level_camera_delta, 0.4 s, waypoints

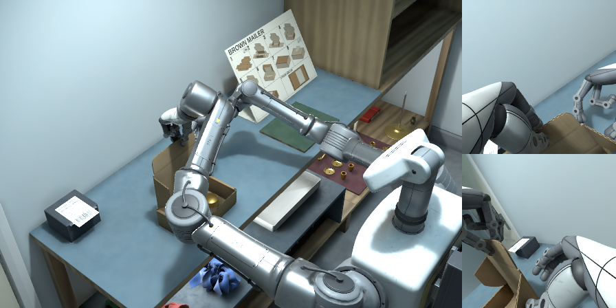R -121 1130 1390, -19 50 -85, -97 2 23, 37, tips 15 26 134, 26 79 136, 7 79 135, -11 43 71. L -176 1053 1325, 2 100 -1, 79 -2 -61, 0, tips 17 -40 134, 19 -53 135, 8 -53 134, -11 -46 60. Base. Camera 1289, -1 64 77, 100 2 0

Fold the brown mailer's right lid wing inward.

R492500470497507501495t500504500i499496499m500497500r500500499 L500507499499500500501t502468486i501515493m497513493r500500500 B500500500
